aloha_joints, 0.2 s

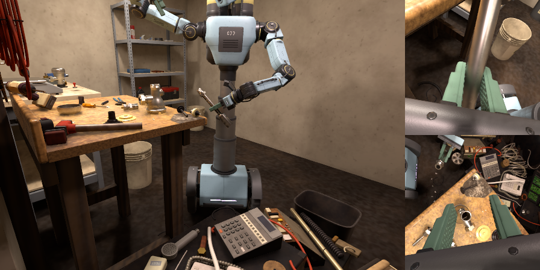R joints -10 111 36 102 -43 81 -83, 382 -335 1364, 25 50 -83, 88 23 40, 45. L joints 39 14 -65 73 100 -60 -78, 367 -93 905, -30 -81 -50, -94 33 3, 20. Torso joints 409. Camera 1536 -90 1154, -95 -4 -32, -5 100 1
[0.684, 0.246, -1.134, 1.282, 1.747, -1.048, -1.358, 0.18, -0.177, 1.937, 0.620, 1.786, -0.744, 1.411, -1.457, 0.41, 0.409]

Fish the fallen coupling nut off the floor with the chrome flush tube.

[0.673, 0.249, -1.165, 1.186, 1.751, -1.087, -1.688, 0.00, -0.176, 1.938, 0.621, 1.785, -0.743, 1.412, -1.456, 0.41, 0.409]
